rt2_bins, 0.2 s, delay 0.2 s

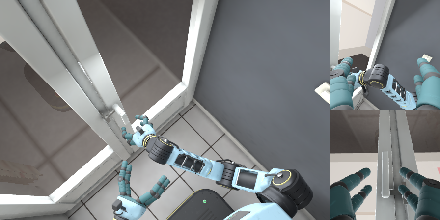R 589 -37 1063, 74 0 -67, 0 100 0, 51, tips 19 -34 131, 19 34 131, -19 34 131, -19 -34 131. L 396 53 1306, 41 -91 -7, -86 -41 32, 112, tips 19 66 131, 19 -66 131, -19 -66 131, -19 66 131. Camera 295 64 2239, 21 -19 -96, -68 -74 0

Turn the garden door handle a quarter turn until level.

0 145 129 112 128 128 128 173 128 128 128 128 127 128 128 127 128 128 129 128 128 128 128 128 128 128 0 128 128 128 128 128 128 128 128 128 128 128 128
